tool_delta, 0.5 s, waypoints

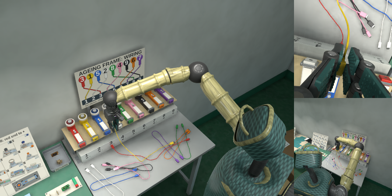R -170 1189 1016, 0 100 0, -84 0 -55, 12. Camera 1464, 1 68 73, 100 -2 0

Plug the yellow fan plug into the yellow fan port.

R492580614500499497489
